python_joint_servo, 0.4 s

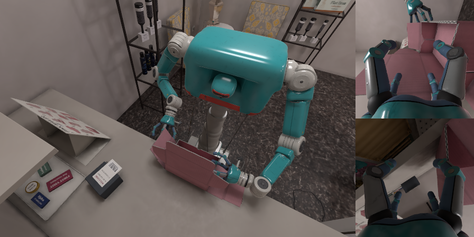R joints -14 35 -40 132 -27 -57 48, 339 -222 901, 84 8 -54, 53 15 84, 96, tips 0 -55 123, 54 0 124, 0 54 124, -55 0 123. L joints 17 23 -22 85 113 -70 -41, 405 78 972, -4 -100 -7, -71 8 -70, 96, tips 0 55 123, 55 0 123, 0 -54 123, -55 0 124. Torso joints 554. Base. Camera 745 63 1696, -56 -27 -79, -44 90 1
right.servo_j([-0.250, 0.615, -0.706, 2.304, -0.464, -0.987, 0.834])
right.gripper.move(0.096)
right.move_thumb(0.000, -0.055, 0.123)
right.move_index(0.054, 0.000, 0.124)
right.move_middle(0.000, 0.054, 0.124)
right.move_ring(-0.055, 0.000, 0.123)
left.servo_j([0.303, 0.410, -0.383, 1.477, 1.976, -1.221, -0.722])
left.gripper.move(0.096)
left.move_thumb(0.000, 0.055, 0.123)
left.move_index(0.055, 0.000, 0.123)
left.move_middle(0.000, -0.054, 0.123)
left.move_ring(-0.055, 0.000, 0.124)
torso.move(0.554)
base.move(0.000, 0.000, 0.000)

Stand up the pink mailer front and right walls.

right.servo_j([0.156, 0.647, -0.880, 2.381, -0.193, -1.502, 0.307])
right.move_thumb(0.000, -0.054, 0.123)
right.move_index(0.055, 0.000, 0.123)
right.move_middle(0.000, 0.055, 0.124)
left.servo_j([0.307, 0.407, -0.398, 1.425, 1.997, -1.224, -0.751])
left.gripper.move(0.103)
left.move_thumb(0.000, 0.061, 0.121)
left.move_index(0.054, 0.000, 0.124)
left.move_ring(-0.077, 0.000, 0.116)
